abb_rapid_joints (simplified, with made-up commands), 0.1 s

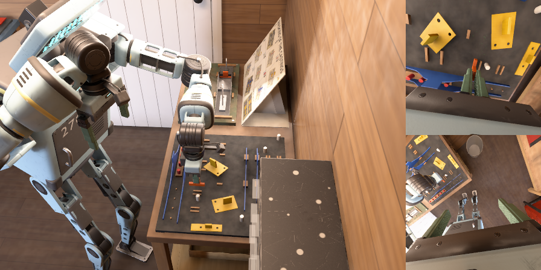R joints 139 33 -83 89 -57 115 -115, 396 -171 490, 0 0 -100, 0 -100 0, 110. L joints 88 21 -85 90 -104 90 91, 474 66 80, 1 0 -100, 37 -93 0, 7. Torso joints 495. Base. Camera 932 -653 1124, -36 61 -70, 88 47 -5
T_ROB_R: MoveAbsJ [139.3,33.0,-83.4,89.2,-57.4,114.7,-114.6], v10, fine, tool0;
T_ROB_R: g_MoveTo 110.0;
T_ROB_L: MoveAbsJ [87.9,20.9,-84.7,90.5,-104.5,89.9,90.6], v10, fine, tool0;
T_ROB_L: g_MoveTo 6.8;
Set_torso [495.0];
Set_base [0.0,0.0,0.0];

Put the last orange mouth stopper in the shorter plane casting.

T_ROB_R: MoveAbsJ [139.3,32.9,-83.4,89.2,-57.4,114.7,-114.6], v10, fine, tool0;
T_ROB_L: MoveAbsJ [89.6,28.1,-83.1,99.6,-101.8,92.5,92.1], v400, fine, tool0;
T_ROB_L: g_MoveTo 0.0;
Set_base [-0.1,0.1,0.0];
